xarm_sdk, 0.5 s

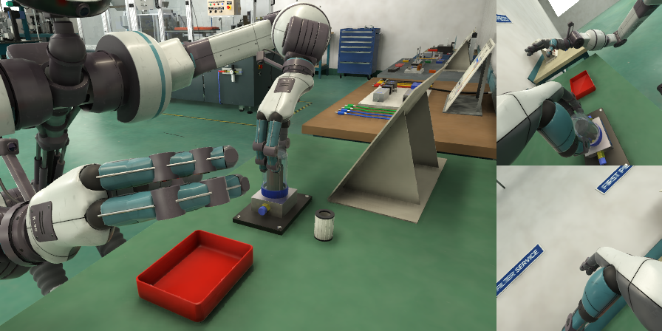R 755 -131 251, 41 91 5, 82 -40 40, 119, tips 21 -13 152, 30 130 154, 6 130 155. L 568 218 124, 0 0 -100, -33 94 0, 51, tips 21 -22 153, 34 -94 155, 9 -93 154. Camera 1020 -345 393, -64 68 -37, 73 68 -2
right.set_servo_cartesian([755.3, -131.0, 251.4, 82.7, -66.0, 162.3])
right.set_gripper_position(850)
right.move_thumb(21.3, -13.4, 151.9)
right.move_index(30.0, 129.6, 153.6)
right.move_middle(5.7, 130.2, 154.5)
left.set_servo_cartesian([568.5, 217.9, 123.9, 179.9, 0.0, -160.5])
left.set_gripper_position(365)
left.move_thumb(21.0, -22.1, 153.3)
left.move_index(33.6, -94.1, 155.0)
left.move_middle(8.9, -93.0, 154.5)

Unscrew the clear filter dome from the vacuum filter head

right.set_servo_cartesian([755.3, -131.4, 251.3, 82.6, -66.0, 162.5])
left.set_servo_cartesian([568.2, 217.3, 124.6, 180.2, -0.5, -166.0])
left.set_gripper_position(232)
left.move_thumb(22.6, -37.6, 150.3)
left.move_index(32.7, -85.0, 152.8)
left.move_middle(8.8, -85.5, 152.5)
